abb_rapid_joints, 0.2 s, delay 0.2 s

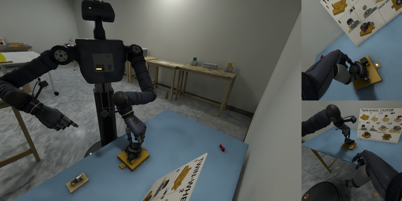R joints 1 63 -10 119 98 -58 4, 395 -214 146, -31 53 -79, 87 50 0, 45, tips 15 5 124, 15 88 125, 6 43 74, -10 40 66, -21 39 59. L joints 44 7 -51 88 2 -101 73, 588 47 84, 0 -1 -100, -88 -48 0, 18, tips 15 -24 124, 15 -70 125, 6 -44 74, -10 -40 66, -21 -39 59. Torso joints 738. Base. Camera 1045 -106 549, -81 40 -44, 42 91 5
T_ROB_R: MoveAbsJ [1.4,63.1,-9.6,118.7,98.1,-58.1,4.4], vmax, fine, tool0;
T_ROB_R: g_MoveTo 45.1;
T_ROB_R: Set_thumb [15.2,5.3,124.5];
T_ROB_R: Set_index [15.1,87.5,125.4];
T_ROB_R: Set_middle [6.4,43.2,73.9];
T_ROB_R: Set_ring [-9.8,40.2,66.0];
T_ROB_R: Set_little [-21.5,38.7,59.1];
T_ROB_L: MoveAbsJ [43.8,6.7,-51.2,87.8,1.8,-101.4,73.0], vmax, fine, tool0;
T_ROB_L: g_MoveTo 18.1;
T_ROB_L: Set_thumb [15.0,-23.8,124.5];
T_ROB_L: Set_index [15.5,-70.0,125.1];
T_ROB_L: Set_middle [6.4,-43.7,74.3];
T_ROB_L: Set_ring [-10.0,-40.1,65.6];
T_ROB_L: Set_little [-21.1,-39.1,58.9];
Set_torso [737.5];
Set_base [0.0,0.0,0.0];

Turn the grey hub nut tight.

T_ROB_R: MoveAbsJ [1.4,63.1,-9.5,118.7,98.2,-58.1,4.3], vmax, fine, tool0;
T_ROB_R: Set_thumb [15.1,5.4,124.5];
T_ROB_R: Set_index [15.1,87.7,125.4];
T_ROB_R: Set_middle [6.4,43.7,73.3];
T_ROB_R: Set_ring [-9.8,40.3,65.8];
T_ROB_R: Set_little [-21.0,38.7,58.8];
T_ROB_L: MoveAbsJ [44.1,6.1,-51.5,87.0,0.9,-102.6,73.8], vmax, fine, tool0;
T_ROB_L: g_MoveTo 17.7;
T_ROB_L: Set_thumb [15.1,-23.6,124.5];
T_ROB_L: Set_index [15.4,-69.2,125.0];
T_ROB_L: Set_middle [6.3,-43.9,74.4];
T_ROB_L: Set_ring [-10.0,-40.5,65.7];
T_ROB_L: Set_little [-21.0,-39.1,59.3];
Set_base [0.0,0.1,0.0];
